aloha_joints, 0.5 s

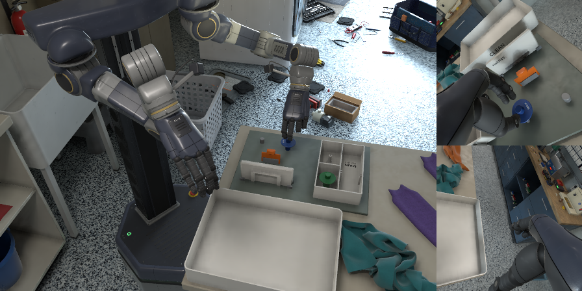R joints -19 81 24 79 -30 -114 -17, 588 -181 336, 0 0 -100, 100 0 0, 96, tips 15 -12 123, 21 106 124, 4 106 125, -13 107 122, -28 104 102. L joints 76 58 -75 102 82 -79 -37, 443 263 84, 0 0 -100, -58 81 0, 25, tips 15 -27 124, 23 -67 125, 6 -67 125, -10 -40 66, -22 -39 59. Torso joints 588. Base. Camera 1114 -493 970, -59 42 -68, 62 78 -6
[1.326, 1.006, -1.302, 1.778, 1.431, -1.385, -0.641, 0.26, 0.015, -0.027, 0.124, 0.023, -0.067, 0.125, 0.006, -0.067, 0.125, -0.010, -0.040, 0.066, -0.022, -0.039, 0.059, -0.323, 1.406, 0.412, 1.377, -0.522, -1.998, -0.297, 1.00, 0.015, -0.012, 0.123, 0.021, 0.106, 0.124, 0.004, 0.106, 0.125, -0.013, 0.107, 0.122, -0.028, 0.104, 0.102, 0.588, 0.000, 0.000, 0.000]

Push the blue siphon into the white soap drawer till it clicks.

[1.348, 0.948, -1.348, 1.758, 1.383, -1.353, -0.688, 0.13, 0.015, -0.033, 0.124, 0.023, -0.062, 0.125, 0.006, -0.059, 0.125, -0.010, -0.040, 0.066, -0.021, -0.039, 0.059, -0.323, 1.406, 0.412, 1.377, -0.522, -1.998, -0.297, 1.00, 0.015, -0.012, 0.123, 0.021, 0.106, 0.124, 0.004, 0.106, 0.125, -0.013, 0.107, 0.122, -0.028, 0.104, 0.102, 0.588, 0.000, 0.000, 0.000]
